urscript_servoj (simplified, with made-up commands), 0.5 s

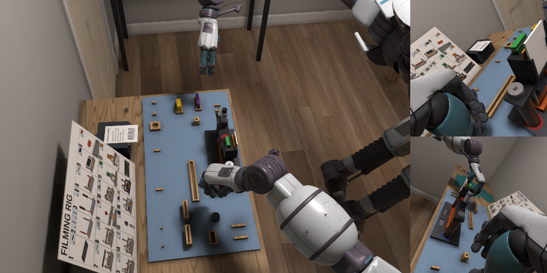R joints 131 74 -104 107 130 -51 -55, 664 -296 186, 7 20 -98, 29 93 21, 28, tips 21 33 153, 34 82 154, 9 83 154. L joints 94 60 -67 120 61 -61 30, 697 179 116, 5 -2 -100, -86 51 -5, 0, tips 22 -49 152, 34 -68 155, 9 -70 154. Torso joints 404. Base. Camera 828 760 1167, -9 -60 -79, -99 13 1
right: servoj([2.2859, 1.2845, -1.8179, 1.8620, 2.2752, -0.8931, -0.9626])
right: rq_move(194)
right: set_thumb([0.021, 0.033, 0.153])
right: set_index([0.034, 0.082, 0.154])
right: set_middle([0.009, 0.083, 0.154])
left: servoj([1.6474, 1.0473, -1.1626, 2.0905, 1.0622, -1.0692, 0.5164])
left: rq_move(255)
left: set_thumb([0.022, -0.049, 0.152])
left: set_index([0.034, -0.068, 0.155])
left: set_middle([0.009, -0.070, 0.154])
set_torso([0.404])
set_base([0.000, 0.000, 0.0000])

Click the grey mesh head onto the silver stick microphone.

left: servoj([1.5804, 1.0935, -1.1699, 2.0404, 1.0610, -0.9705, 0.4394])
left: rq_move(156)
left: set_thumb([0.022, -0.025, 0.153])
left: set_index([0.033, -0.092, 0.155])
left: set_middle([0.009, -0.091, 0.154])
set_base([0.000, 0.000, 0.0001])
